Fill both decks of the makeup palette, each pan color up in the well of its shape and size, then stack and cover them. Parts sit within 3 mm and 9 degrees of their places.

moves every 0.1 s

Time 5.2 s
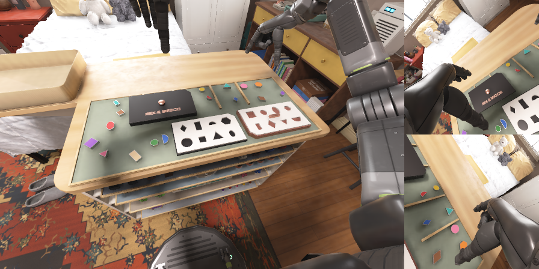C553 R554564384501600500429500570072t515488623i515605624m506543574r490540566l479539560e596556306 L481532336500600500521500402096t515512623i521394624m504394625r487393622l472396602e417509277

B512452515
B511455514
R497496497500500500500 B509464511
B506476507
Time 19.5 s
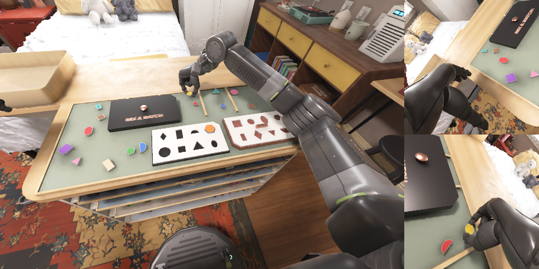C553 R491597374500600500415500553009t515530624i515564625m507544570r490540562l479539556e571570315 L378570304500600500478500403096t515512623i521394624m504394625r487393622l472396602e364550209

R526476482500498500500m500500497r500500497l500500498
R541482473500497500500
R551490466500496500500m500500497r500501497l500500498
R556497463499495500500e557502474
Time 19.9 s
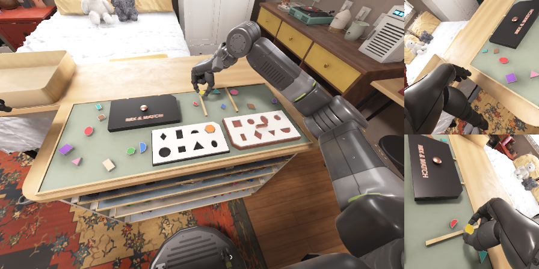C553 R506590365500600501413499550009t515530624i515564625m507544567r490540559l479539554e586569311 L378570304500600500478500403096t515512623i521394624m504394625r487393622l472396602e364550209

R556500462499495500500m500500497r500501498l500501498
R556499463499495500500
R556500463499495500500m500501498r499501499l500501499
R553499465499496500500
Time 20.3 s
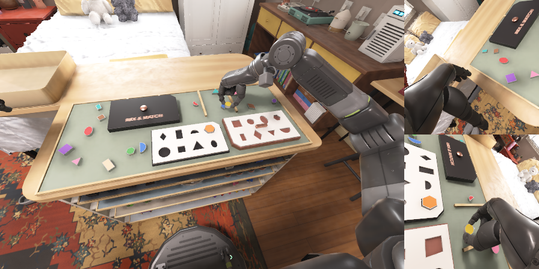C553 R529590349500600501410499544009t515530624i515564625m507544564r490541557l479540552e609569296 L378570304500600500478500403096t515512623i521394624m504394625r487393622l472396602e363550209

R547499468499496500500
R537501475r500501499l500501499
R525505483499498500500
R513505491
